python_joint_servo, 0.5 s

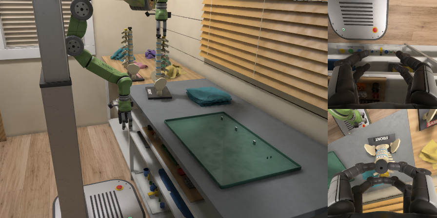R joints -53 67 -5 44 129 135 112, 460 302 1093, 0 -1 -100, 33 94 -1, 21, tips 18 -20 129, 18 17 129, -18 5 130, -18 -5 130. L joints -4 -18 -11 86 162 66 76, 208 191 633, 0 0 -100, 0 100 0, 59, tips 18 38 146, 18 -38 147, -18 -38 147, -18 38 147. Torso joints 823. Base. Camera -92 -1198 1320, 33 86 -39, 94 -35 2
right.servo_j([-0.921, 1.169, -0.083, 0.767, 2.256, 2.358, 1.952])
right.gripper.move(0.021)
right.move_thumb(0.018, -0.020, 0.129)
right.move_index(0.018, 0.017, 0.129)
right.move_middle(-0.018, 0.005, 0.130)
right.move_ring(-0.018, -0.005, 0.130)
left.servo_j([-0.072, -0.322, -0.200, 1.499, 2.827, 1.147, 1.331])
left.gripper.move(0.059)
left.move_thumb(0.018, 0.038, 0.146)
left.move_index(0.018, -0.038, 0.147)
left.move_middle(-0.018, -0.038, 0.147)
left.move_ring(-0.018, 0.038, 0.147)
torso.move(0.823)
base.move(0.000, 0.000, 0.000)

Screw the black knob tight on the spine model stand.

right.servo_j([-0.918, 1.150, -0.071, 0.789, 2.242, 2.383, 1.929])
right.gripper.move(0.005)
right.move_thumb(0.018, -0.006, 0.121)
right.move_index(0.018, -0.013, 0.109)
right.move_middle(-0.018, -0.025, 0.107)
right.move_ring(-0.018, 0.025, 0.106)
left.servo_j([-0.081, -0.323, -0.200, 1.501, 2.826, 1.147, 1.340])
left.gripper.move(0.060)
